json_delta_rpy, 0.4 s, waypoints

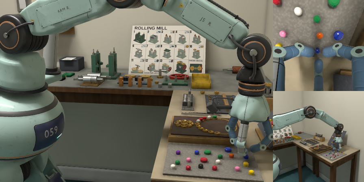R 639 -3 17, -1 0 -100, 15 99 0, 19, tips 0 -18 133, 15 8 133, -15 9 133. Camera 682 -789 367, -38 89 -25, 92 39 -1

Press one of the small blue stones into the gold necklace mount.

{"arm": {"position": {"x": 2.2, "y": -2.7, "z": -4.1}, "rotation": {"roll": -0.4, "pitch": -0.2, "yaw": -0.4}, "thumb": {"thumb_x": 0.0, "thumb_y": 0.5, "thumb_z": 0.0}, "index": {"index_x": -0.3, "index_y": 0.8, "index_z": 0.1}, "middle": {"middle_x": 0.6, "middle_y": 0.1, "middle_z": 0.1}}}
